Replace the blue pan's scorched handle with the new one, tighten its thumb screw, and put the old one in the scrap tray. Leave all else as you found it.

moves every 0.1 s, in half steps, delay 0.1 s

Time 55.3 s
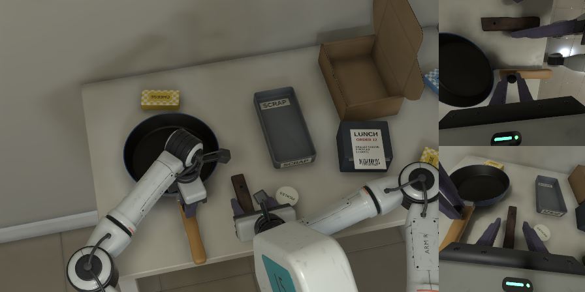C557 R518856441480567572596500527062e601796417 L483854433500600500540500408025e443797370

hold
hold
hold
L500504498
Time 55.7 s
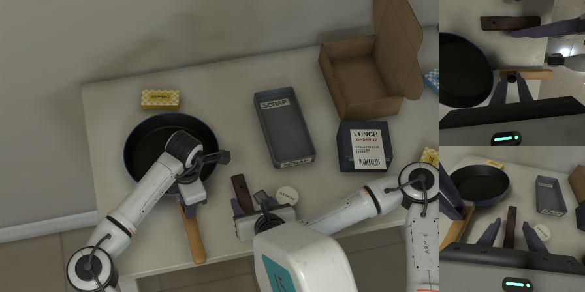C557 R518856441480567572596500527062e601796417 L483854433500600500540500408025e442797370

L500510500
L500508500
hold
L502502500500500498500
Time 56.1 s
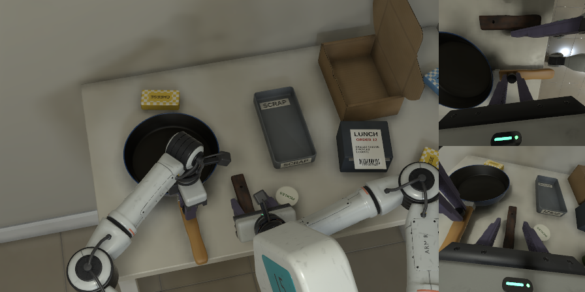C557 R518856441480567572596500527062e601796417 L483855432499600500540500408025e442798370

hold
L502502500500506498500
L502502500500544498500
L502502500500584498500
L502502500500602498500
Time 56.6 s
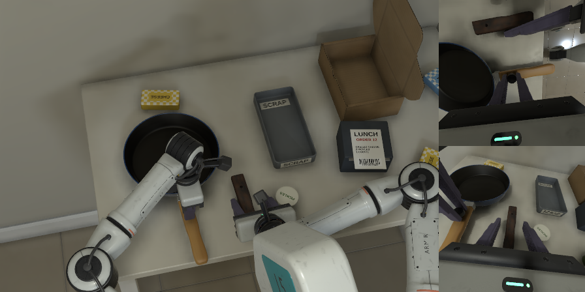C557 R518856441480567572596500527062e601796417 L483855432499600500509500400025e442798370

L502502500500606498500
L502502500498606498500
L502502500498606498500
R500500500 L500502500498606500500
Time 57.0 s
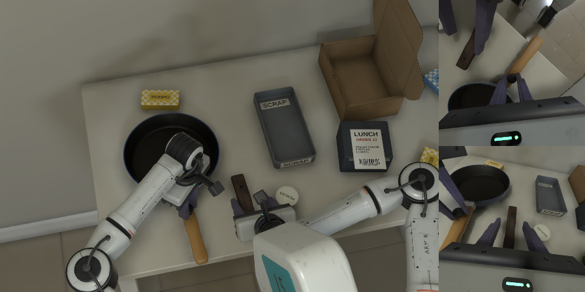C557 R518856441480567572596500527062e601796417 L483856433500600501435500424025e442799370

L500502500498606500500
L500502500498604500500
L500502500500604500500
L500502500500606500500
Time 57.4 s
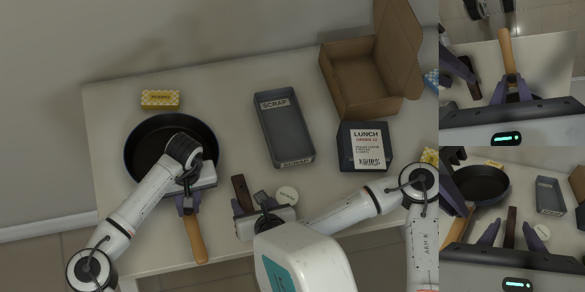C557 R518856441480567572596500527062e601796417 L483856433500600501400500494025e442799370

L500502500498606500500
L500502500500606500500
L500502500500606500500
L500502500500606500500
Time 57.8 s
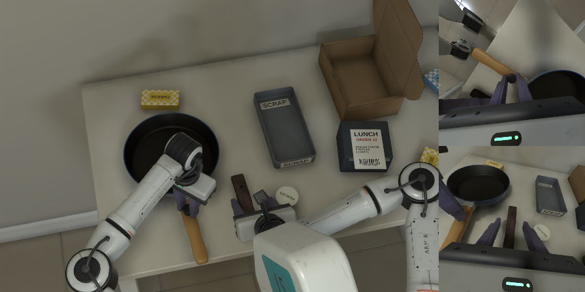C557 R518856441480567572596500527062e601796417 L483856433500600500426500567025e442799370

L500502500500604500500
L500502500500604502500
L500502500500606500500
L500502500500606500500
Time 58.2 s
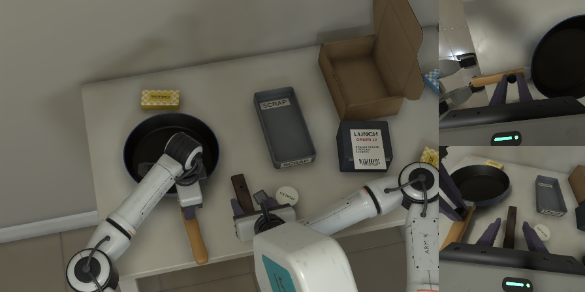C557 R518856441480567572596500527062e601796417 L483856432500600500496500600025e442800370

L500502500500606500500
L500502500500606500500
L500502500500606500500
L500502500500606500500
